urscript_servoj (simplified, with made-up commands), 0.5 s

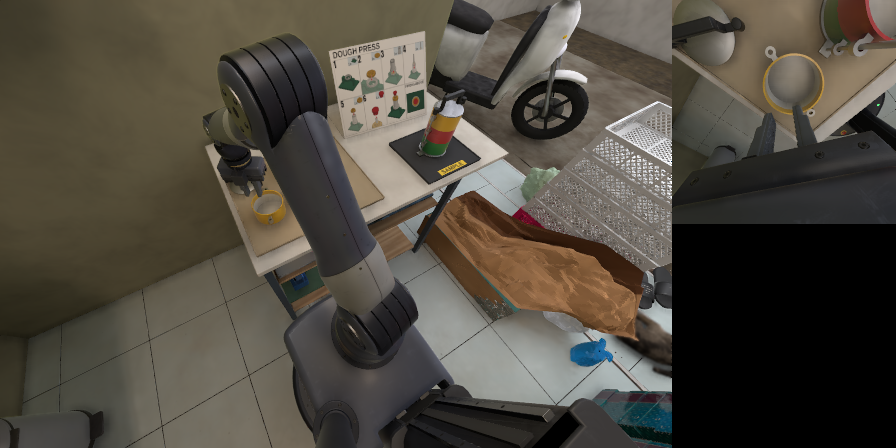R joints -10 40 80 -1 60 44, 541 82 139, 0 -1 -100, -55 -83 1, 26. Torso joints 512. Base. Camera 1 118 718, 46 -28 -84, -51 -86 0
servoj([-0.1739, 0.7058, 1.3934, -0.0133, 1.0475, 0.7668])
rq_move(195)
set_torso([0.512])
set_base([0.000, 0.000, 0.0000])

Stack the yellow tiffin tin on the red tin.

servoj([-0.1917, 0.8133, 1.3224, -0.0108, 1.0003, 0.6511])
set_base([0.000, 0.000, 0.0001])
